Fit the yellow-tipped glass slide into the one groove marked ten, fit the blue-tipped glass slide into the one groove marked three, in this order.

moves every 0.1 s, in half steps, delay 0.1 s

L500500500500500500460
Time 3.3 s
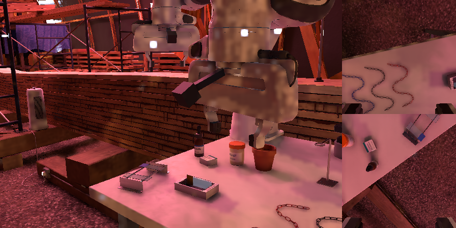C512 R498515498499600491401497485080e606430543 L524537373497600501447498585080e633438396

R499504497500496500500 L500502504500496500460
R498508495499490502500 L498506513500490500460
R497516492501480503500 L497512523500482500470
R497522487503470504500 L496516534500472500500
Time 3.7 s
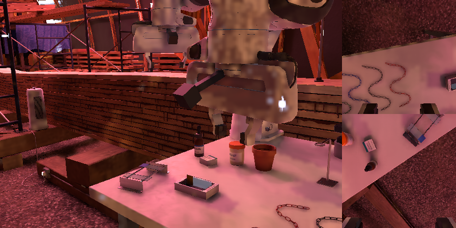C512 R497517497498600491403496477080e604429543 L523538376497600501440498580032e632439397

R495528484502466505500 L494520542500466500500
R495528484500466504500 L493520544500466500500
R495528484500464504500 L496522543501466498500
R496528482502464505500 L496522543501466498500
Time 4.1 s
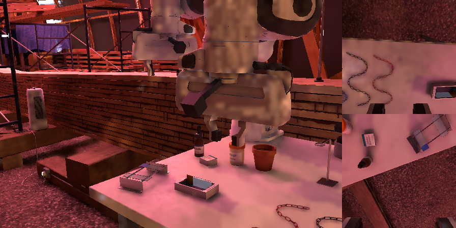C512 R496523493497600491413493452080e597427544 L522542385497600500421498561030e630440400

R496530482502464505500 L496522543500466500500
R496528482502464505500 L496520543500466500500
R495528484502464505500 L494520542500466500500
R495528484500464504500 L493520544500466500500
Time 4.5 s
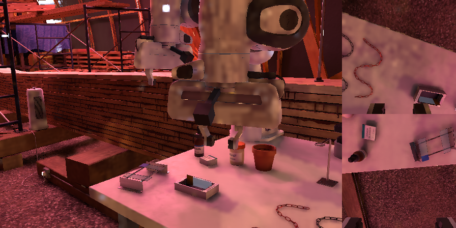C512 R495530489495600492433491427080e590425544 L521547395498600500406498535030e628441403

R495528484500466504500 L495520545500466500500
R495528484502466505500 L494520542500466500500
R495528484502464505500 L494522542500466500500
R495528484500464504500 L495522545501466498500
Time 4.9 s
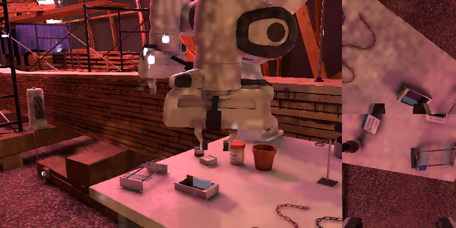C512 R494536486494600492453490412080e582424543 L520551404498600499401498511030e625443407

R496528482500464504500 L495520545503466499500
R496530482502464505500 L494520542500466500500
R495530484502466505500 L494522542500466500500
R495528484502466505500 L495522545500466500500
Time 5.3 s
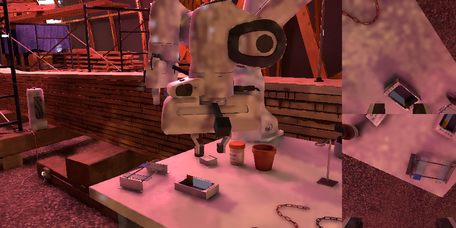C512 R492543482493599491482490402080e573424542 L519557414499600500402499481030e623446411

R495528484500464504500 L496520543500466500500e490512529
R495528484500464504500 L495520545500466500500
R495528484502464505500 L493520544500466500500
R496528482501464507500 L494522542500466500500
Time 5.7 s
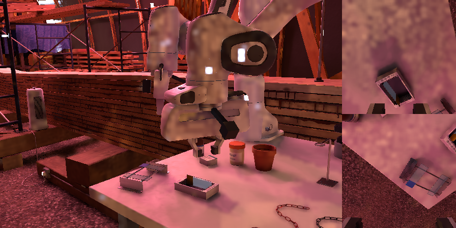C512 R491549478492599490511491401080e564424540 L518561424500600500411499455030e620449417

R496530482500466504500 L495522545500466500500
R495528484500466504500 L494520542500466500500
R495528484500464504500 L494520542500466500500
R495528484500466504500 L495520540500466500500
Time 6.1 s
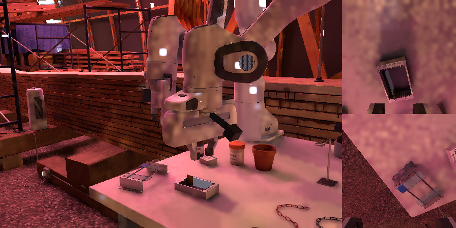C512 R490554475491599489535492407080e554426539 L517565432500600500424500435030e618453422

R496524487500472504500 L497518537500472500500
R496516489500480504500 L497512528500480500500
R499510493501488503500 L499506515500490500500
hold
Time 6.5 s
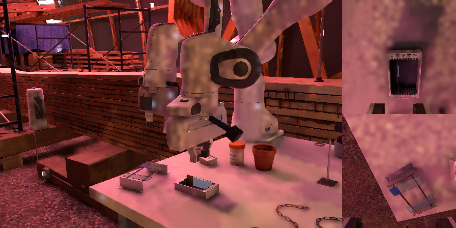C512 R489558473491599488550494414080e548428538 L516568438500600500436500423030e617455426

L498500499502500501500
hold
L500500500500500500486
L502506501
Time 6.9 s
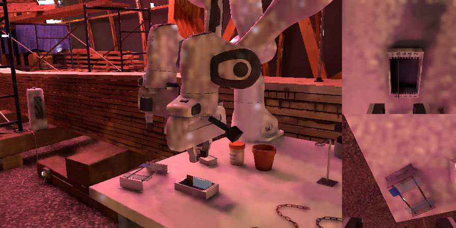C512 R489558473491599488550494414080e548428538 L516568438500600500436500423029e617455426

L500514500
L498528499
L496538503
L498544504
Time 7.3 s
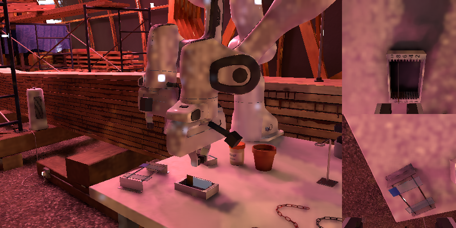C512 R490558473491599488550494414080e548428538 L516575439500600500436500423016e614458426

L499540502
L499532502
L499524502
L500518500
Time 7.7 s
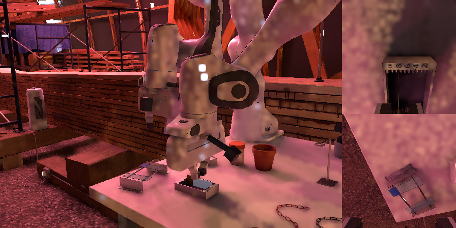C512 R490558473491599488550494414080e548428538 L516581439500600500436500423016e612463427

L501512498500498500500
L500506500
hold
hold
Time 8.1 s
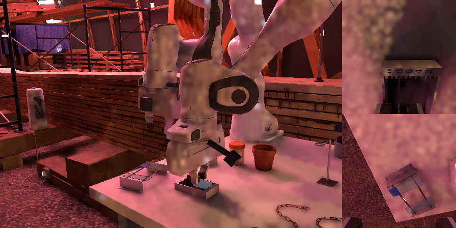C512 R489558473491599488550494414080e548428538 L516583439500600500436500423016e611464427

L500500500500500500484
hold
hold
hold
hold
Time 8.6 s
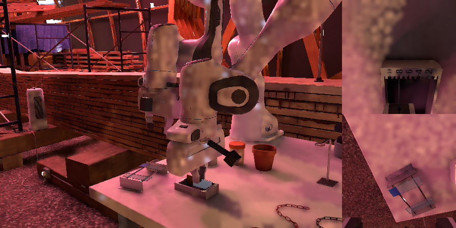C512 R490558473491599488550494414080e548428538 L516583439500600500436500423001e611464427

hold
L500496500
L500490500
L500482500e508490506
L500480500
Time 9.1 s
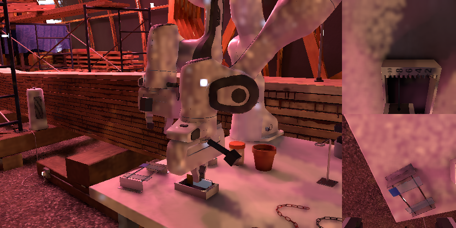C512 R490558473491599488550494414080e548428538 L516581439500600500436500423000e612463427

L503480504503500504500
L504486504504500504500
L505492507506500505500
L505498507505500507500
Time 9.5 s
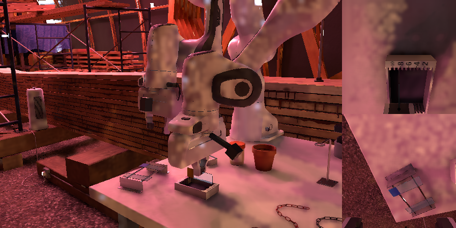C512 R489558473491599488550494414080e548428538 L516578440497600502436500423000e614459426

L504500504
hold
hold
hold
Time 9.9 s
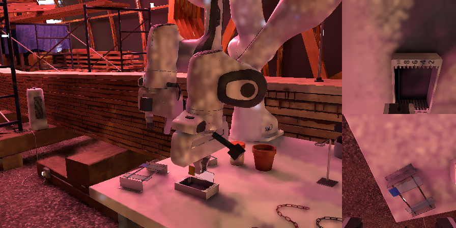C512 R490558473491599488550494414080e548428538 L517577441495600504436500423000e614459426

hold
L499502502
L499504502
L502508501
L503506499
L504506497
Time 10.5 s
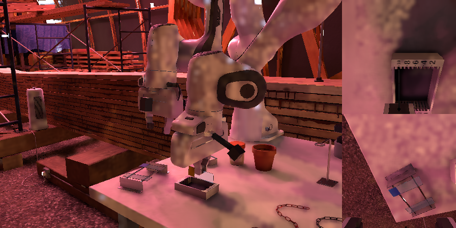C512 R490558473491599488550494414080e548428538 L517579441495600504436500423000e614459426

L501506498497500496500
L500508500495500493500
L499510502495500493500
L500514500496500496500
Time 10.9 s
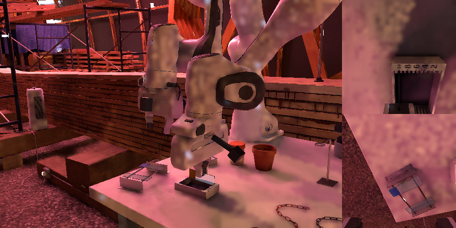C512 R490558472491599488550494414080e548428538 L517580441499600501436500423000e613461427

L500514500497500496500
L499512502
hold
hold
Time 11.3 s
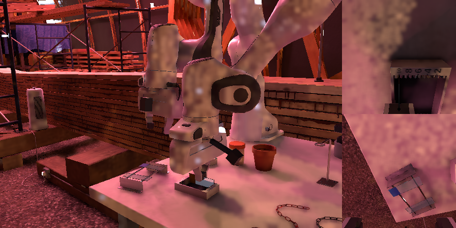C512 R490558473491599488550494414080e548428538 L517583441500600500436500423000e612463428

L500502500
hold
L500502500500500500516
hold
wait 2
